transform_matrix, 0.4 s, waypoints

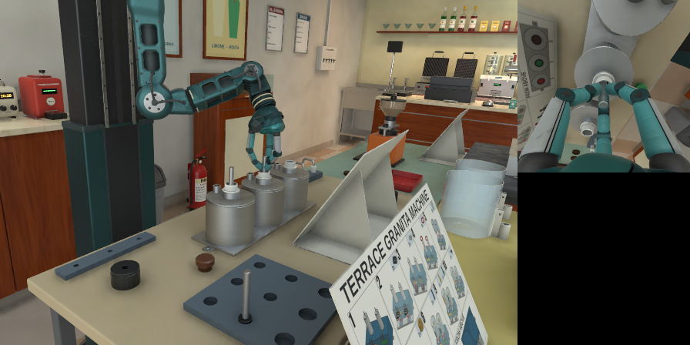R 316 180 969, 0 0 -100, -98 22 0, 6, tips 0 -12 152, 10 6 152, -10 6 152. Base. Camera 859 -640 1246, -54 79 -29, 82 58 5
matrix: -0.218 -0.976 0.000 0.316 -0.976 0.218 0.001 0.180 -0.001 0.000 -1.000 0.969; gripper: 0.006; thumb: 0.000 -0.012 0.152; index: 0.010 0.006 0.152; middle: -0.010 0.006 0.152
base: 0.000 0.000 0.000

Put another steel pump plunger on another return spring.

matrix: -0.218 -0.976 0.001 0.316 -0.976 0.218 0.002 0.180 -0.002 -0.001 -1.000 0.970; gripper: 0.008; thumb: 0.000 -0.013 0.152; index: 0.011 0.006 0.153; middle: -0.011 0.006 0.152
